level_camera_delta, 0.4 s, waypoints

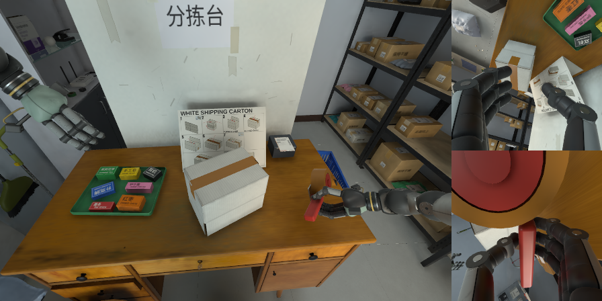R 333 604 423, -77 53 37, 40 84 -37, 16, tips 0 -18 144, 23 18 147, 0 16 146, -23 14 146. L -355 306 422, 50 86 9, -48 19 85, 44, tips 0 32 145, 23 -30 146, 0 -30 146, -23 -30 146. Base. Head -11 40. Camera 719, 0 65 76, 100 0 0

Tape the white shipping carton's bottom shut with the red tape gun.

R540535497499491492485t500525488i500478490m500481491r500486495 L500500500500500500501t500500500i500500500m500500500r500500500 B500500500
